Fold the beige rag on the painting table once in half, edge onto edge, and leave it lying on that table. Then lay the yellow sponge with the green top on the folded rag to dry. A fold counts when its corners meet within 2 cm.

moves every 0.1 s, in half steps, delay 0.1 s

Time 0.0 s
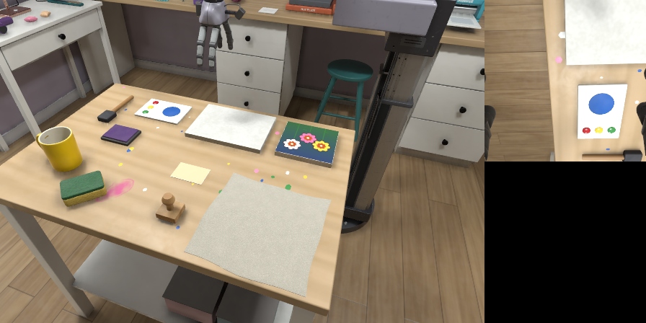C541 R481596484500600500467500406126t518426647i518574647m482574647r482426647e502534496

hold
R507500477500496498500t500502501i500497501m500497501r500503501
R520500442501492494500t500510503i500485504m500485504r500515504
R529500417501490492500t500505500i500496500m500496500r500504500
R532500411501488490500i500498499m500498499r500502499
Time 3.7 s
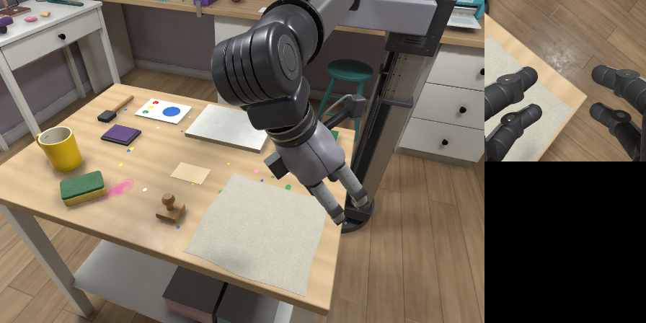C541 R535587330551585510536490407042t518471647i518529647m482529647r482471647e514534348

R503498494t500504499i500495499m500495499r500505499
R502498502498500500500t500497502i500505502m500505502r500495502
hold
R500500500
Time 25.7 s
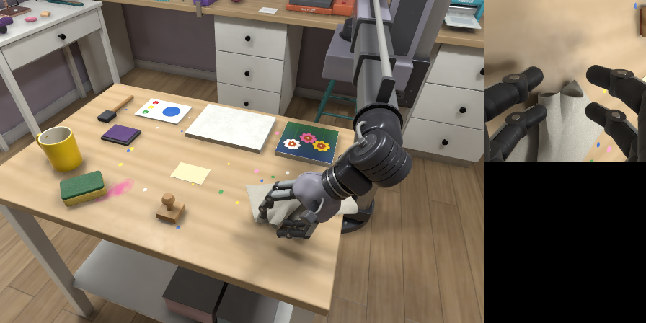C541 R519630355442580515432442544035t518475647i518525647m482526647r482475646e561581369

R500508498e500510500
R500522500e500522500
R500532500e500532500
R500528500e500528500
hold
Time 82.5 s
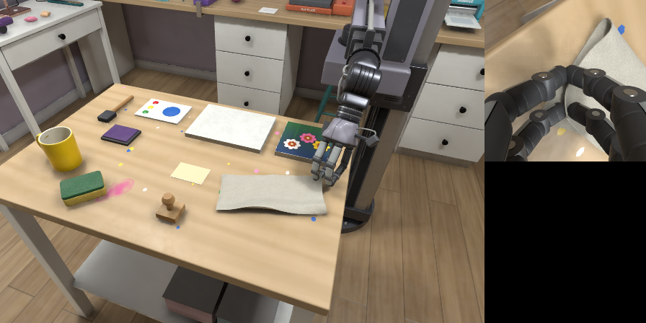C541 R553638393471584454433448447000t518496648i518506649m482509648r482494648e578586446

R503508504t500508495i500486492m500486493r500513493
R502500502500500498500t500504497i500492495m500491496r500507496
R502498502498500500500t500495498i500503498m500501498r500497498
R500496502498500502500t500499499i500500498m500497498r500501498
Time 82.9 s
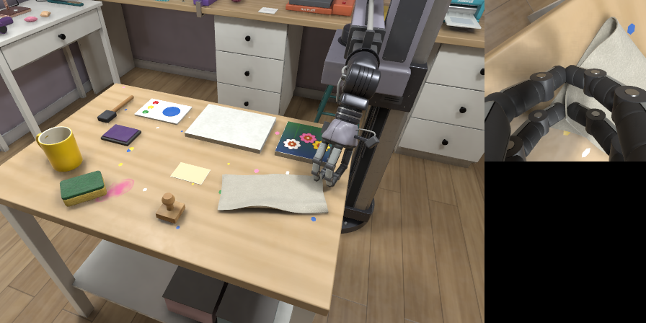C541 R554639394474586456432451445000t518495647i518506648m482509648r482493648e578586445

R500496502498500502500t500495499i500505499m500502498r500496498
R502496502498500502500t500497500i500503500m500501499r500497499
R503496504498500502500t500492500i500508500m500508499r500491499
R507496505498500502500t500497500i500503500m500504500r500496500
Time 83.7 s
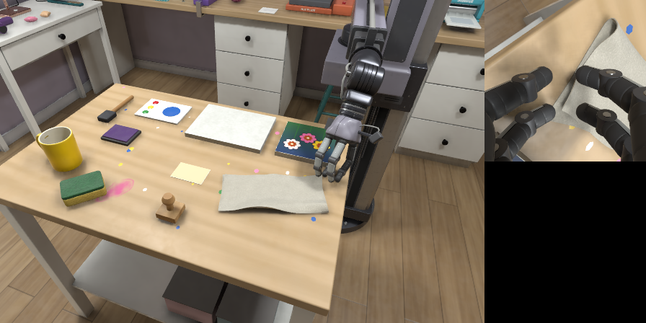C541 R556637396471583453434447447022t518480646i518518646m482519646r482481647e581586449

hold
Rr500499500
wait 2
R496486499489502507500
R490472497478502511500
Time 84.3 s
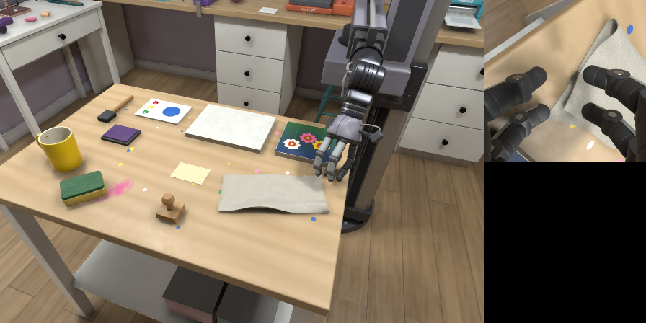C541 R556637396471583453434447447029t518477646i518523647m482522647r482478647e581586449

R481474490482500512500
R471488478491500507500
R467502474500500500500
R471512476507500495500
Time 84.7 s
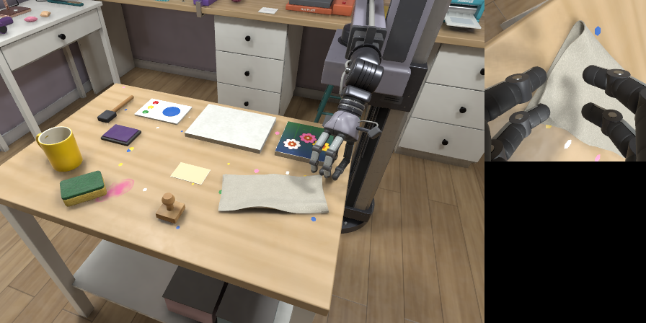C541 R552633393466576445437438453029t518477646i518523647m482522647r482478647e581586452

R482516484511500493500
R491520489513500492500
R497520496513500492500
R498516498513500494500
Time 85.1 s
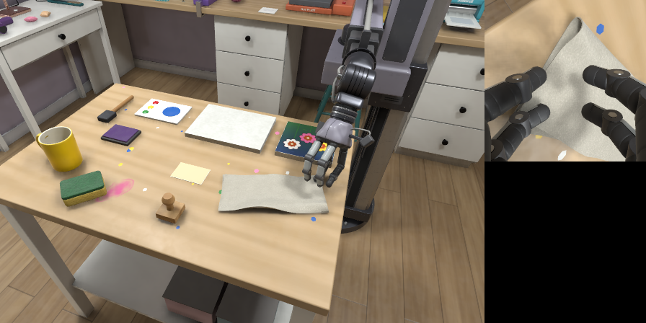C541 R548636390470582451434445449029t518477646i518523647m482522647r482478647e575586445

R500510500
R500504500502500498500
hold
R500498500498500500500r500497501
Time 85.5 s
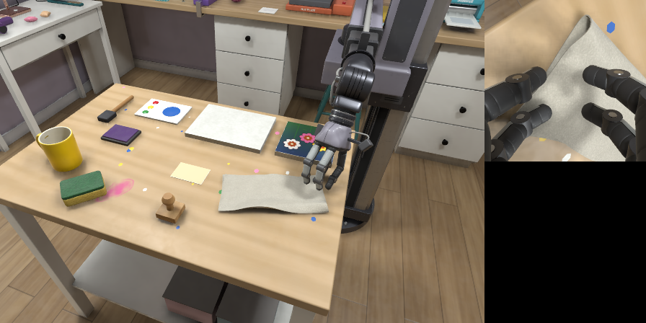C541 R548638390472585455433449446029t518477646i518523647m482522647r482480646e574586442

R502484502487500506500
R503470506478500513500
R505474507482500512500
hold
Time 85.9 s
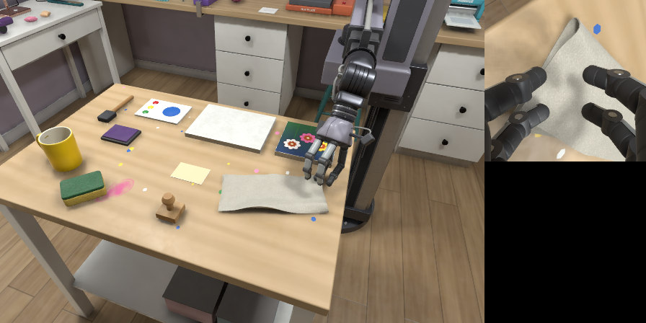C541 R549634391468578447436441452029t518477646i518523647m482522647r482477647e576586446

Rr500501500
hold
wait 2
R514496514498500502500
R529492528496500503500i500499500m500499500r500501500
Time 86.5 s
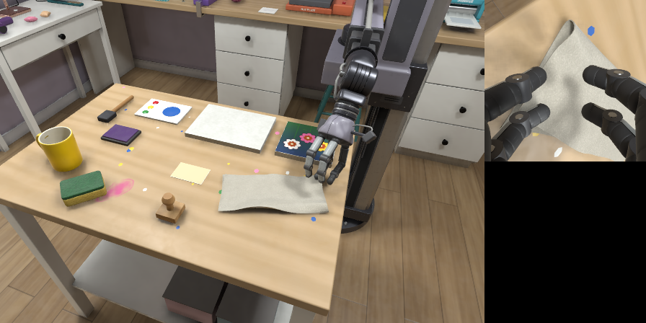C541 R549633391467577446436439453029t518477646i518523647m482522647r482478647e577586448

R534498531500500500500r500500499
R527510522506500497500r500501500
R515520510513500492500t500504499i500495498m500495498r500506498
R504522502515500490500t500501500i500499500m500499500r500501500
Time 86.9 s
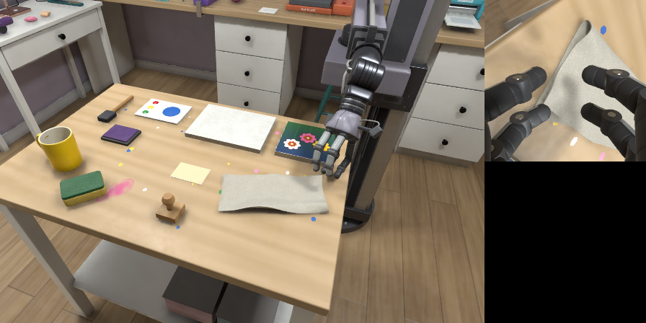C541 R555633396467577446437439452028t518477646i518522647m482522647r482478646e583586453

R495518493513500492500m500501500r500499500
R491510491t500501501i500501501m500501501r500499501
R489504491t500503499i500496499m500496499r500504499
R489500493t500502500i500498500m500499500r500501500
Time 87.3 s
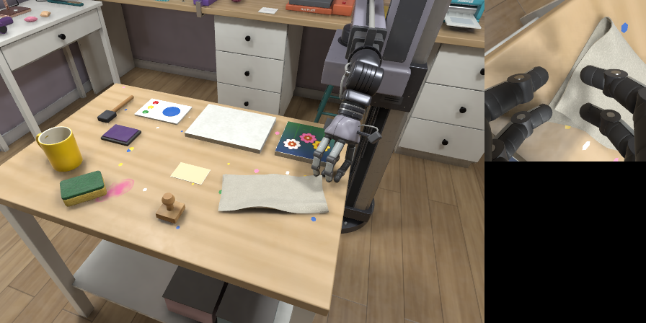C541 R555637395471583452434447448025t518479646i518521646m482521646r482480646e580586449

R491500493t500502500i500498500m500498500r500502500
R493502493t500505499i500494498m500494498r500506498
R495502493502500498500t500504500i500497500m500496500r500504500
R495504493504500497500t500504501i500497501m500497501r500503501
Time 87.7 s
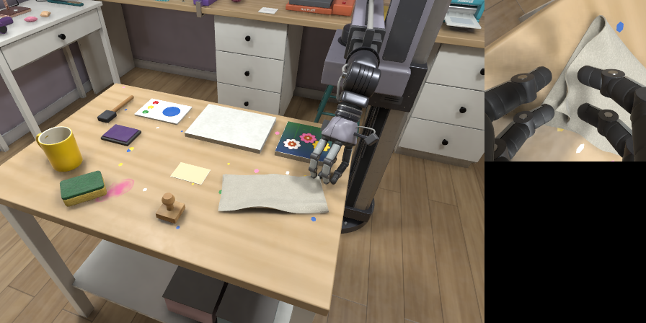C541 R553637394471583453434447448019t518483646i518517646m482518646r482483646e578586447

R497504496504500497500t500503501i500498502m500498502r500502502
R497506496504500499500i500497501m500497501r500503501
Rt500504498i500495498m500495498r500506498
Rt500501500i500498500m500498500r500501500
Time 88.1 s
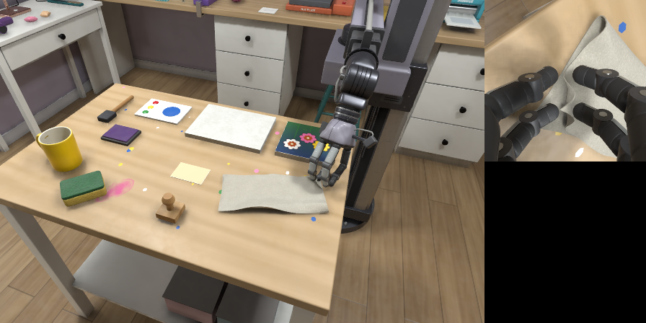C541 R552638393472585455432450446010t518487647i518514647m482514647r482487647e577586444

hold
Rt500503501i500497501m500497501r500503501
Rt500504500i500495500m500495500r500505500
Rt500505500i500494500m500494500r500506500
Rt500505500i500494500m500494500r500506500
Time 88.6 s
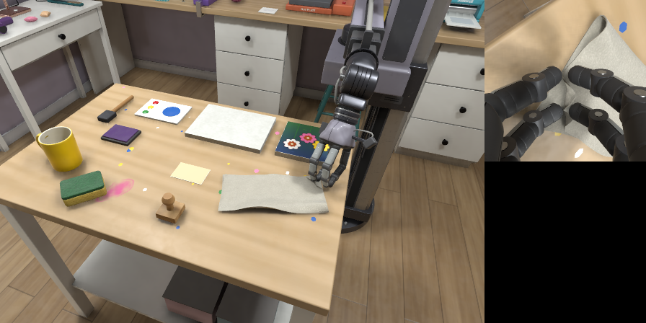C541 R552638393472585456433450446002t518491647i518510647m482510647r482491647e577586444

R498492502494498503500t500505500i500494500m500494500r500506500
R495478505483496510500t500506500i500493499m500492499r500508499
R493464509474494517500t500503499i500495498m500494498r500506498
R493454509469494518500t500507496i500489495m500488494r500512494
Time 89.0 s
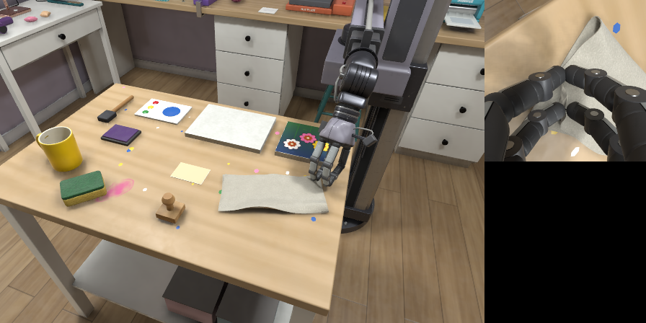C541 R551636393471582451435445448000t518494648i518507648m482508649r482492649e577586447

R489450505469494520500t500512494i500482492m500481491r500519491
R484448498473494521500t500515493i500478489m500477488r500523488
R480450485475496521500r500523488
R473454474478498517500
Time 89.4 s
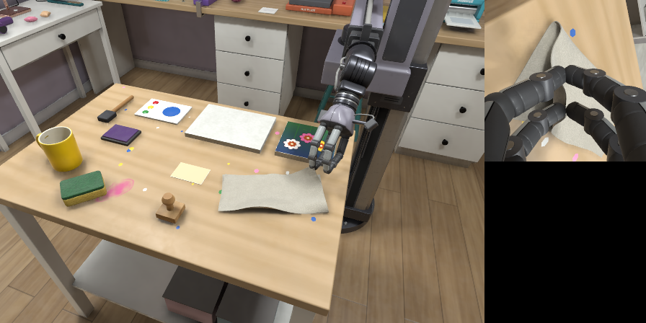C541 R549626393463565434446427459000t518495647i518506648m482508649r482493649e580586458

R477464475482498512500
R488482486
hold
hold
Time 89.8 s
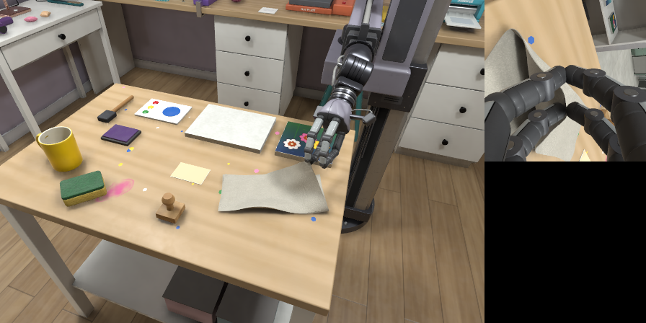C541 R544619389459553426453418467000t518495647i518506648m482508649r482493648e578586458

hold
hold
hold
hold
hold
R500498500
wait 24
R506500513502504502500
R515500526503506504500
R522506535506506503500
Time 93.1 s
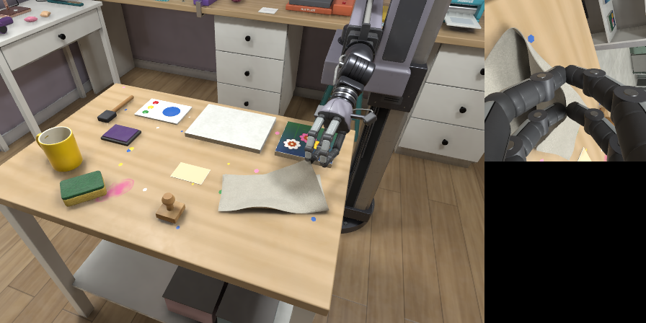C541 R545619391457553427454417467000t518495647i518506648m482508649r482493648e579586459

R520514533508506497500
R515526526513504494500
R514530518517502490500
R507522507
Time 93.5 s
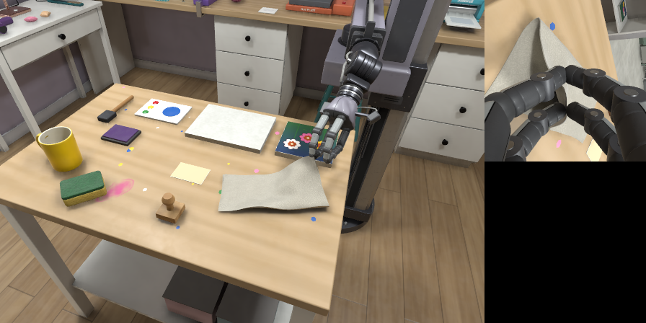C541 R549622397456559433451421463000t518495647i518506648m482508649r482493648e584586463

R504510502504500497500
hold
hold
hold
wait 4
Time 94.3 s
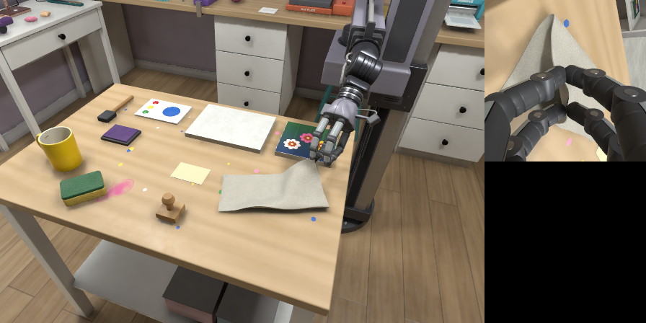C541 R550625398457562435449424460000t518495647i518506648m482508649r482493648e584586462

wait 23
R505512507507502495500
R510524513511504489500
R512530514514504486500
R511530509516504484500
R507530505516502484500
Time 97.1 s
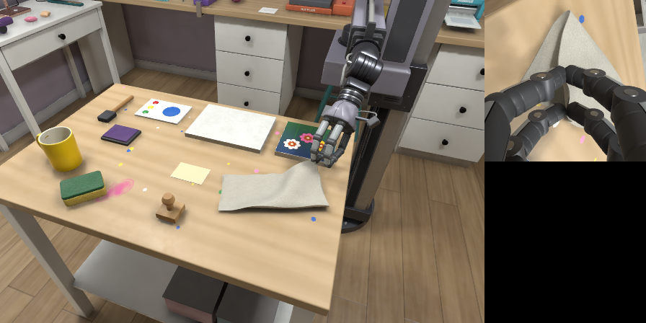C541 R552629400460569440444429457000t518495647i518506648m482508649r482493648e584586461

R506528503516502484500m500477488
R506530503516500484500
R506528501516500486500
R502516498511500491500
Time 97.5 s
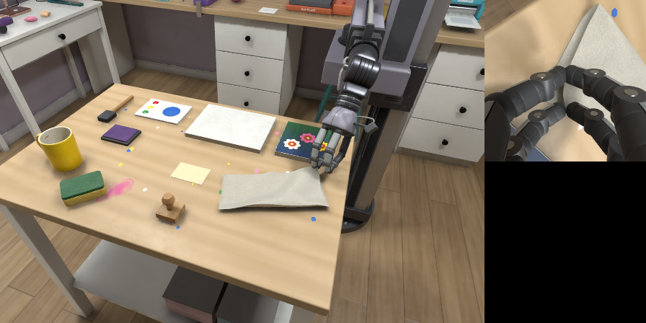C541 R553635401468580449436442450000t518495647i518506648m482508649r482493648e581586456

hold
R500502500
hold
R500500500
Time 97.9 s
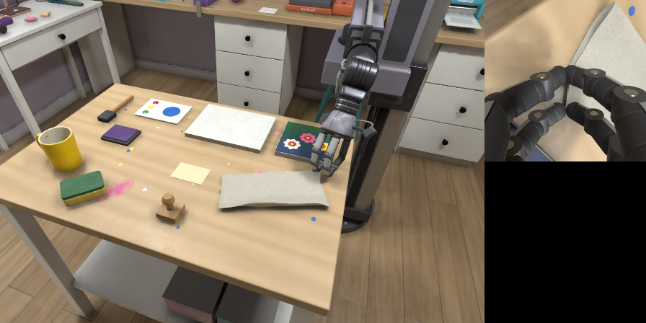C541 R554637401471583453434447447000t518495647i518506648m482508648r482493648e580586454

hold
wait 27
R500500502492496485500
R499498504485492472500
R498498504486490466500
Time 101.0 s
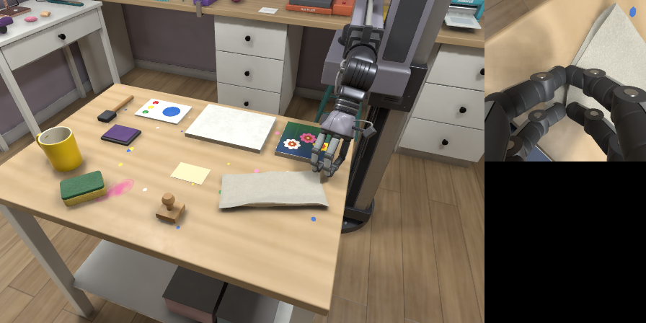C541 R554637401474583451432448447000t518495647i518506648m482508648r482493648e578586455

R500498500490488464500i500479489m500477489r500523489
R496496498494490467500t500510495i500485492m500483492r500517492
R494496499496492471500t500504498i500493496m500491496r500509496
R496496498497494479500t500494499i500505498m500502498r500497498
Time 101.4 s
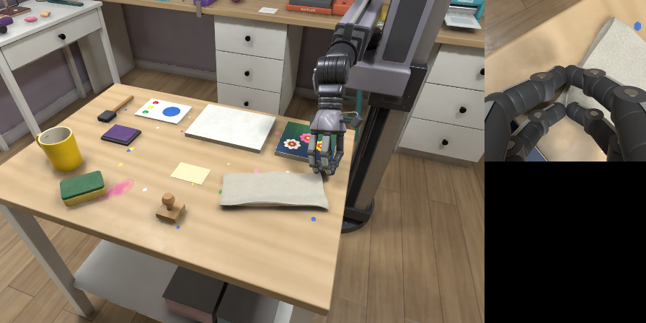C541 R554637401498583444425462446000t518495647i518506648m482508649r482493648e566586458

R497498496498494486500t500499499i500500499m500498498r500502498
R499496496500496488500t500495499i500505499m500503498r500496498
R501496496499496490500t500498500i500502500m500502499r500498499
R505496495499498494500t500492500i500508500m500508499r500491499
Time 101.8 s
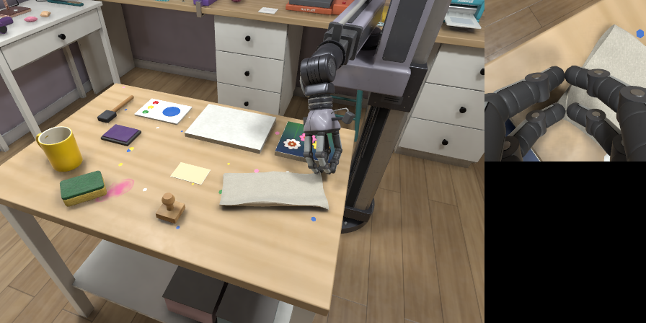C541 R554636401511581443423470443000t518492646i518508647m482509647r482492647e559586458

R507498493501498496500t500491500i500509500m500509500r500491500
R504498497500500498500
R502498498
hold
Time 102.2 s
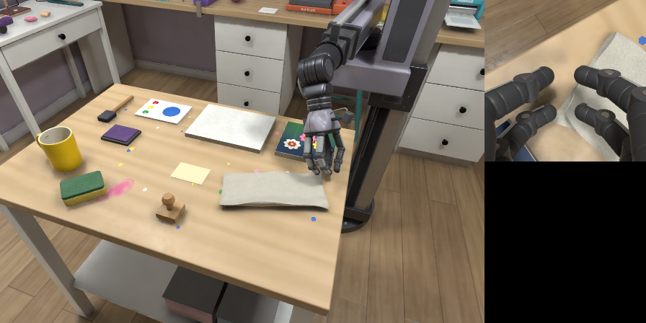C541 R555636399515580442423473442018t518483646i518517646m482517646r482483646e558586457

hold
hold
hold
R494492497495494489500t500497500i500503500m500503500r500497500
R489482494490486481500
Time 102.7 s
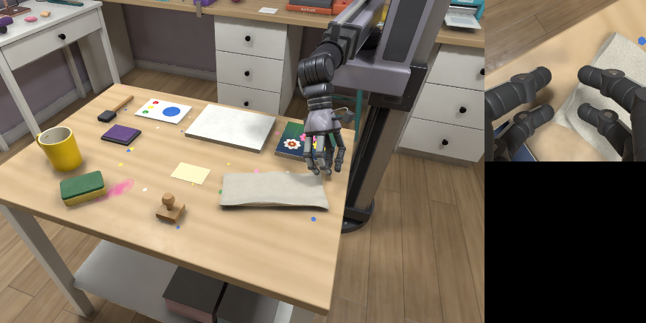C541 R555635399515580442423473442021t518481646i518519646m482519646r482482646e558586457

R479482491493486475500t500495500i500505500m500505500r500495500
R479488487501490476500t500497500i500503500m500503500r500497500
R476494483507490479500t500495500i500506500m500506500r500494500
R474498481508492483500t500497500i500503500m500503500r500497500
